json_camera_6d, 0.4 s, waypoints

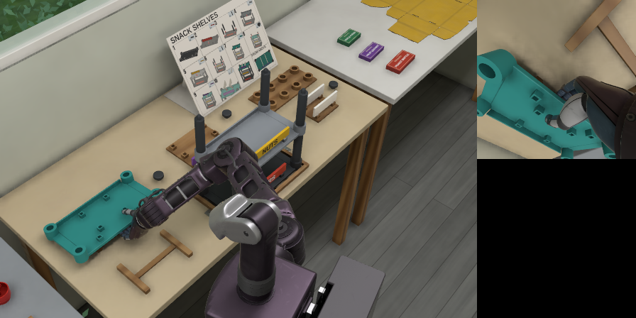R -320 169 1739, -72 -25 64, 15 85 50, 24, tips 12 21 104, 18 57 105, 3 58 105, -10 59 103, -23 64 92. Base. Camera 1405, 1 -70 -71
{"arm": {"position": [-0.320, 0.169, 1.739], "rotation": [0.674, -0.460, 0.578, 0.150, 0.851, 0.503], "gripper": 0.024, "thumb": [0.012, 0.021, 0.104], "index": [0.018, 0.057, 0.105], "middle": [0.003, 0.058, 0.105], "ring": [-0.010, 0.059, 0.103], "little": [-0.023, 0.064, 0.092]}, "base": [0.000, 0.000, 0.000]}

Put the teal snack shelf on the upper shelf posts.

{"arm": {"position": [-0.320, 0.165, 1.731], "rotation": [0.644, -0.541, 0.541, 0.031, 0.725, 0.688], "gripper": 0.000, "thumb": [0.016, 0.049, 0.093], "index": [0.017, 0.042, 0.100], "middle": [0.003, 0.051, 0.102], "ring": [-0.010, 0.054, 0.101], "little": [-0.023, 0.063, 0.092]}, "base": [0.000, 0.000, 0.000]}
